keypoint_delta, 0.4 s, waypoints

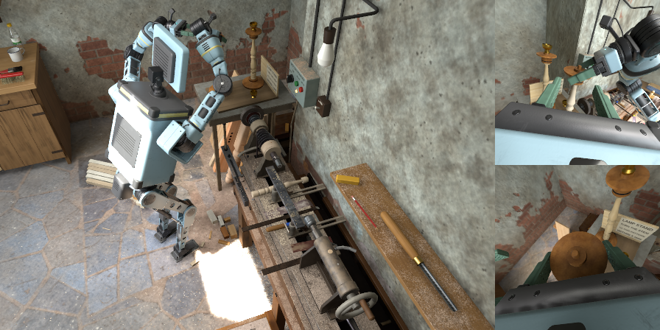R -173 1048 1944, 34 66 67, 90 -1 -45, 91. L -294 1024 1985, 95 3 -33, -33 2 -95, 60. Base. Camera 2450, 0 72 69, 100 1 0

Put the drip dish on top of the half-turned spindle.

R500504500510500495492501504 L500501500 B500500500
